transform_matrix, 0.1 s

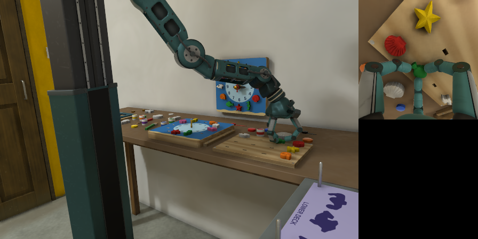R 521 228 18, 0 0 -100, -100 -5 0, 30, tips 0 -25 136, 20 11 136, -20 11 136. Base. Camera 523 -734 325, -36 90 -22, 93 36 -6
matrix: 0.050 -0.999 0.000 0.521 -0.999 -0.050 0.005 0.228 -0.005 0.000 -1.000 0.018; gripper: 0.030; thumb: 0.000 -0.025 0.136; index: 0.020 0.011 0.136; middle: -0.020 0.011 0.136
base: 0.000 0.000 0.000

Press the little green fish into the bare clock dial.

matrix: 0.050 -0.999 0.000 0.521 -0.999 -0.050 0.005 0.228 -0.005 0.000 -1.000 0.019; gripper: 0.015; thumb: 0.000 -0.021 0.134; index: 0.014 0.008 0.132; middle: -0.014 0.008 0.132
